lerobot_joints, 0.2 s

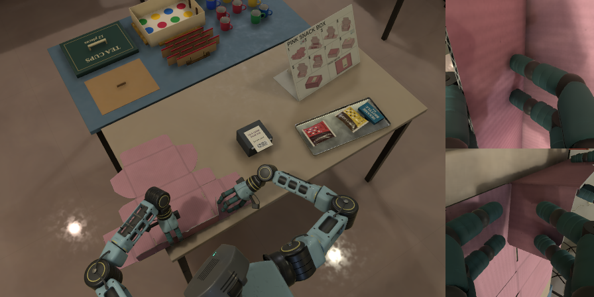R joints 36 70 -51 105 125 -59 -78, 428 -179 806, 2 82 -57, 2 57 82, 29, tips 19 -23 131, 19 23 131, -19 22 131, -19 -23 131. L joints 70 21 -78 84 92 -104 -115, 406 51 790, -39 0 -92, 92 1 -39, 0, tips 19 -2 128, 19 -16 129, -19 -16 129, -19 -3 125. Torso joints 581. Base. Camera -121 79 2224, 47 -22 -85, -46 -89 -2
{"right_j1.pos": 35.5, "right_j2.pos": 70.2, "right_j3.pos": -51.0, "right_j4.pos": 105.1, "right_j5.pos": 125.2, "right_j6.pos": -59.1, "right_j7.pos": -78.3, "right_grip.pos": 26, "right_thumb_x.pos": 18.6, "right_thumb_y.pos": -22.9, "right_thumb_z.pos": 131.1, "right_index_x.pos": 18.6, "right_index_y.pos": 22.6, "right_index_z.pos": 130.9, "right_middle_x.pos": -18.6, "right_middle_y.pos": 22.5, "right_middle_z.pos": 130.9, "right_ring_x.pos": -18.6, "right_ring_y.pos": -22.9, "right_ring_z.pos": 131.0, "left_j1.pos": 70.3, "left_j2.pos": 20.5, "left_j3.pos": -77.6, "left_j4.pos": 84.5, "left_j5.pos": 91.8, "left_j6.pos": -103.9, "left_j7.pos": -115.0, "left_grip.pos": 0, "left_thumb_x.pos": 18.7, "left_thumb_y.pos": -1.9, "left_thumb_z.pos": 127.8, "left_index_x.pos": 18.6, "left_index_y.pos": -16.2, "left_index_z.pos": 128.9, "left_middle_x.pos": -18.6, "left_middle_y.pos": -16.5, "left_middle_z.pos": 128.6, "left_ring_x.pos": -18.6, "left_ring_y.pos": -3.1, "left_ring_z.pos": 125.1, "t1.pos": 581.3, "forward.pos": 0.0, "left.pos": 0.0, "turn_left.pos": 0.0}

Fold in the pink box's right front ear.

{"right_j1.pos": 40.2, "right_j2.pos": 61.9, "right_j3.pos": -52.6, "right_j4.pos": 101.0, "right_j5.pos": 119.8, "right_j6.pos": -61.5, "right_j7.pos": -74.0, "right_grip.pos": 27, "right_thumb_x.pos": 18.6, "right_thumb_y.pos": -22.6, "right_thumb_z.pos": 131.1, "right_index_x.pos": 18.6, "right_index_y.pos": 23.2, "right_index_z.pos": 131.1, "right_middle_x.pos": -18.6, "right_middle_y.pos": 24.0, "right_middle_z.pos": 130.8, "right_ring_x.pos": -18.6, "right_ring_y.pos": -22.9, "right_ring_z.pos": 131.2, "left_j1.pos": 69.9, "left_j2.pos": 20.5, "left_j3.pos": -77.9, "left_j4.pos": 84.3, "left_j5.pos": 91.7, "left_j6.pos": -103.8, "left_j7.pos": -115.4, "left_grip.pos": 0, "left_thumb_x.pos": 18.6, "left_thumb_y.pos": -16.6, "left_thumb_z.pos": 117.6, "left_index_x.pos": 18.6, "left_index_y.pos": 10.4, "left_index_z.pos": 115.3, "left_middle_x.pos": -18.6, "left_middle_y.pos": 5.8, "left_middle_z.pos": 118.3, "left_ring_x.pos": -18.6, "left_ring_y.pos": -21.4, "left_ring_z.pos": 111.4, "t1.pos": 580.9, "forward.pos": 0.0, "left.pos": -0.1, "turn_left.pos": 0.0}
